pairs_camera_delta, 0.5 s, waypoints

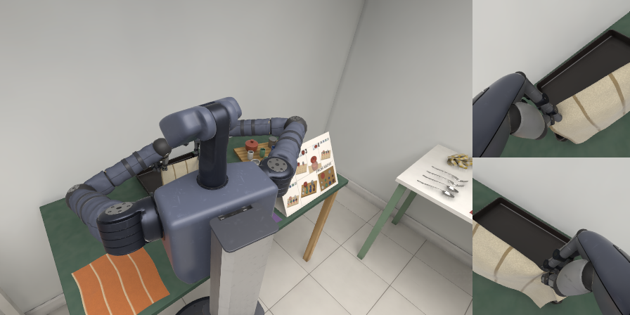R -185 -4 1291, -22 86 46, -67 -48 57, 0, tips 15 39 125, 24 48 125, 7 49 125, -10 43 56, -22 42 51. L -324 49 1194, 0 76 65, 54 55 -64, 0, tips 11 -48 120, 20 -41 122, 3 -58 124, -12 -47 122, -28 -49 110. Base. Camera 1760, 7 -80 -59

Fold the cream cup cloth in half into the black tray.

R: position x=+0 y=+0 z=+0 rotation rx=+0.0 ry=+0.2 rz=+0.3 thumb thumb_x=+6 thumb_y=+39 thumb_z=-22 index index_x=-7 index_y=-19 index_z=-10 middle middle_x=-3 middle_y=-19 middle_z=-12 ring ring_x=+0 ring_y=+0 ring_z=+0 little little_x=+1 little_y=-1 little_z=+0 | L: position x=+0 y=+0 z=+0 rotation rx=+0.1 ry=+0.2 rz=+0.2 thumb thumb_x=+9 thumb_y=-26 thumb_z=-16 index index_x=-2 index_y=+14 index_z=-8 middle middle_x=+1 middle_y=+10 middle_z=-4 ring ring_x=+0 ring_y=+0 ring_z=+0 little little_x=+0 little_y=+0 little_z=+0 | base forward=-1 left=+0 turn_left=+0.0
